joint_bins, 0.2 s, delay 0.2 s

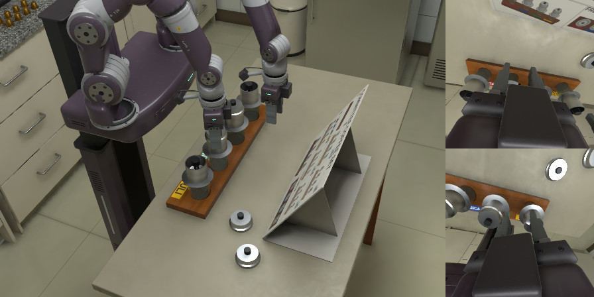R joints -21 0 40 118 2 22 -4, 303 -93 199, -1 1 -100, 39 -92 -1, 42. L joints -16 22 32 100 -1 27 16, 404 94 168, -1 1 -100, 0 -100 -1, 42. Torso joints 832. Base. Camera 807 -1041 1137, -34 66 -67, 91 40 -7

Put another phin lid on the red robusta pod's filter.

158 142 133 118 126 118 113 114 107 147 124 109 128 132 149 113 128 128 128 128
